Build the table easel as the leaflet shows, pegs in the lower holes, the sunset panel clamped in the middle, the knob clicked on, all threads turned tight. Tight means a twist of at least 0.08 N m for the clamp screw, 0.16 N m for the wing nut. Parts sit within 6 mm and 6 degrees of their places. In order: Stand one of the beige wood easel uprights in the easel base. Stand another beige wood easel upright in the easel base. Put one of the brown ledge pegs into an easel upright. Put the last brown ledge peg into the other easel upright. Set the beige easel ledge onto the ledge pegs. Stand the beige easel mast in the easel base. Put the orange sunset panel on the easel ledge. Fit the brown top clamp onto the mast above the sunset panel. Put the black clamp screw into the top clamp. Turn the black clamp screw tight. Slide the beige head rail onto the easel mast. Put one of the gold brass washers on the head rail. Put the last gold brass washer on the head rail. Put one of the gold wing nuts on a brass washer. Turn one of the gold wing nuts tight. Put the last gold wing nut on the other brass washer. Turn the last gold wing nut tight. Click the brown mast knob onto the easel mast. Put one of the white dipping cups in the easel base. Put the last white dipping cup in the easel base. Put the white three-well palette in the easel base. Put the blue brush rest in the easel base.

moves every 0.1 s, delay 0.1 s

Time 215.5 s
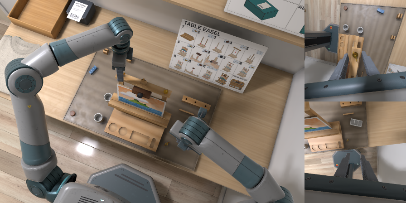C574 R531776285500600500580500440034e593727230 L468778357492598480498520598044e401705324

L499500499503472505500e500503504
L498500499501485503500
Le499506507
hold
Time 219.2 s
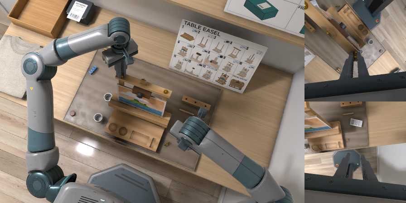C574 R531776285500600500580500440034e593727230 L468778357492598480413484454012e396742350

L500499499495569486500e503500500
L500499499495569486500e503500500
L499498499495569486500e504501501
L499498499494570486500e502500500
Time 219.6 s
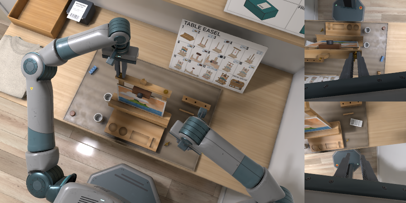C574 R531776285500600500580500440034e593727230 L468778357492598480404498529012e396742350

L499498499494570486500e502500500
L499498499496556489500
L499498499497535493500
hold
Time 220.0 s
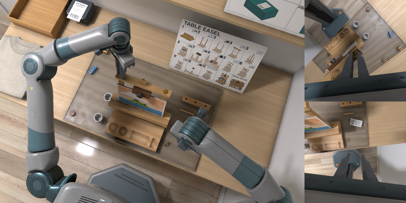C574 R531776285500600500580500440034e593727230 L468778357492598480450513586012e396742350

hold
hold
L499498499500501500500
hold
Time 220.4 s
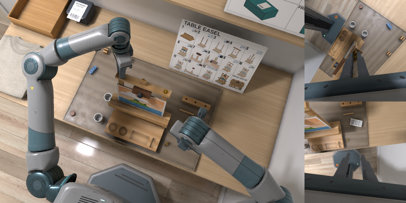C574 R531776285500600500580500440034e593727230 L468778357492598480463516592012e396743350

hold
L499498499500500500532
hold
hold
hold
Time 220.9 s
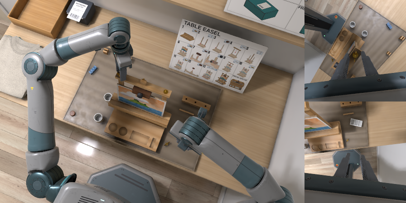C574 R531776285500600500580500440034e593727230 L468778357492598480463516592044e396743350

L499500499501495501500e501494498
L499500499502476505500e498486494
L499499499504455509500
L499499498505439512500e497480491
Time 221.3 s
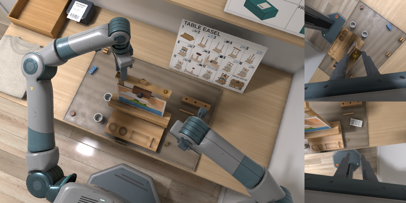C574 R531776285500600500580500440034e593727230 L468778357492598480457514589044e396741349

L500499499506431513500
L499499499506429514500e498479490
L499499499506428514500
L499499499506429514500e500478489
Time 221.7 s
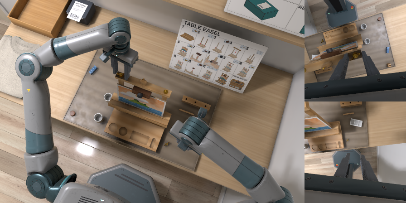C574 R531776285500600500580500440034e593727230 L468778357492598480408501540044e394735346

L499499499506429514500
L500499499506428514500e503478488
L500499499506428514500
L499499499506428514500e504477486
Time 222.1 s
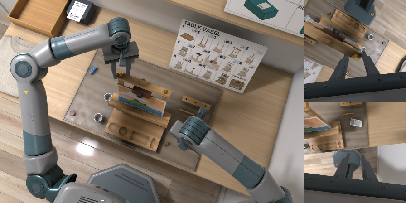C574 R531776285500600500580500440034e593727230 L468778357492598480408485463044e393728343

L499498499506428514500
L499499499505428514500e507477484
L499499499505429514500
L499499499505429514500e510477483
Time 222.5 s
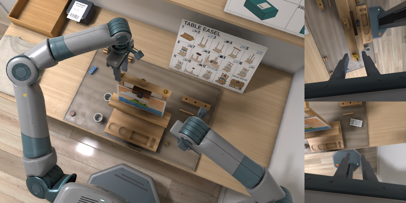C574 R531776285500600500580500440034e593727230 L468778357493598481466479408044e394720338

L499498499506428515500
L499498499506428515500e512476481
L499499499506429515500
L499499500506431514500
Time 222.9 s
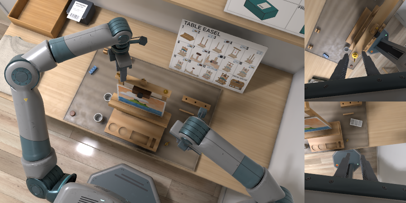C574 R531776285500600500580500440034e593727230 L468778357492598480544486412044e396713332

L499499500506433513500
L499499500506434513500e507492492
L499499499505434513500e504498498
L499499499505435513500e501504504
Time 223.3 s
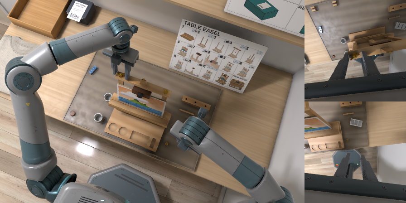C574 R531776285500600500580500440034e593727230 L468778357492598480594501466044e399707327

L499499499505435513500e501504504
L499499499505435513500e502502502
L499499499506435513500e502501501
L499499499506435513500e502501501
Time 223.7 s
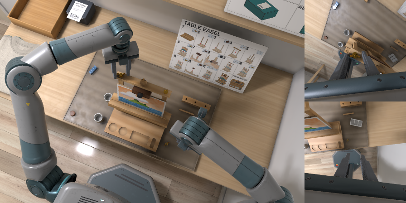C574 R531776285500600500580500440034e593727230 L468778357492598480592515537044e399707327

L499499499506435513500e503500500
L499499499505434513500e503501501
L499500499505432513500
L499500499505434513500
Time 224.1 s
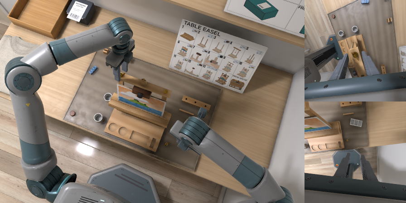C574 R531776285500600500580500440034e593727230 L468778357492598481541521589044e399707327

L500500499505446511500e509493492
L499500499503462508500e505499499
L499499499502478504500e500505505
L499500499501489502500
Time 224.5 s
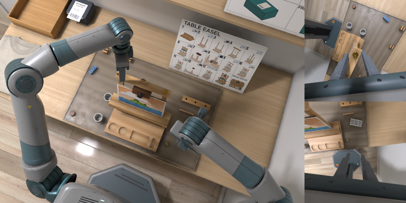C574 R531776284500600500580500440034e593727230 L468778357492598480478518596044e401704324

hold
L499499499
hold
L499499499500500500460
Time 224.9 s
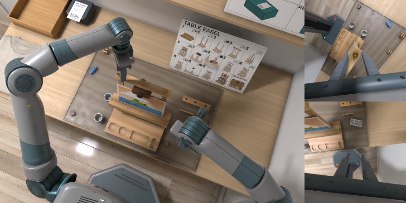C574 R531776285500600500580500440034e593727230 L468779357492598480468516593044e401705325

L499499499500500500460
L499499499500500500477
hold
L499499499500505499500
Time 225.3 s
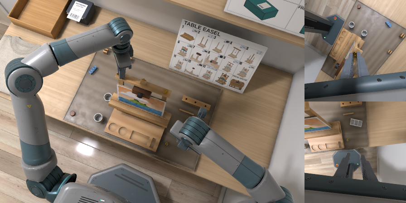C574 R531776285500600500580500440034e593727230 L468778357492598480468516593012e401705325

L499499499498524495500
L499499499496545490500
L499499499495561487500
L499499500494568486500e490526523
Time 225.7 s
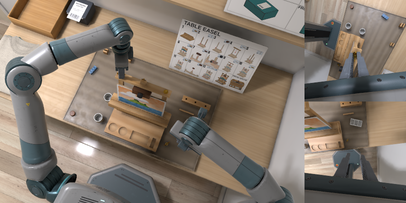C574 R531776285500600500580500440034e593727230 L468778357492598480497519598012e399707327

L498499499494571486500
L499499499494572485500
L499499499494572485500e495526520
L499499499494572485500
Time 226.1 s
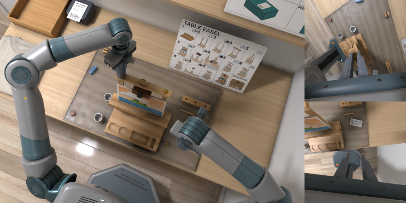C574 R531776285500600500580500440034e593727230 L468778357492598480570519569012e395715334

L499499499494572485500e499524516
L499499499495572485500
L499499499495572485500
L500499499494572485500e502524515
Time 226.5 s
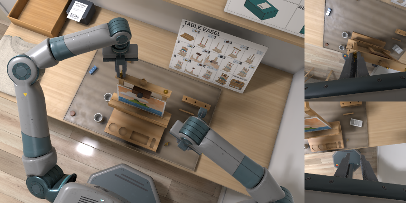C574 R531776285500600500580500440034e593727230 L468778357492598480600507497012e394723340

L499499499494572486500
L500499499494572486500
L499499499494572486500e505522512
L499499499494572485500
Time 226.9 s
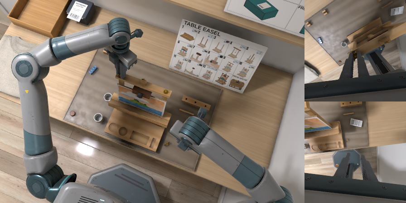C574 R531776285500600500580500440034e593727230 L468778357492598480567490426012e394731344

L499499499494572485500
L499499499494572485500e506521510
L500499499494572485500
L500499499495572485500e507518508
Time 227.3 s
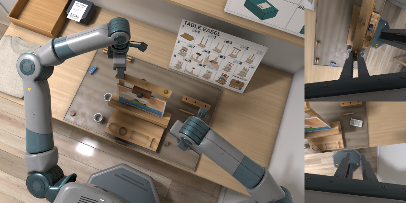C574 R531776285500600500580500440034e593727230 L468779357492598480492480402012e394738348

L500499498495572485500e506515506
L499499499495572485500e505509504
L499499499495572485500e503504502
L499499499495572485500e502501501
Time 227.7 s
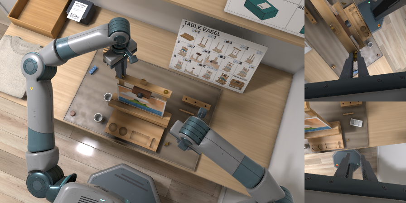C574 R531776285500600500580500440034e593727230 L468779357493598480422482440012e396742350

L500499499495572485500e503501501
L500499499495571486500e503499500
L500499499495565487500e501492497
L500499499496555489500e499487494
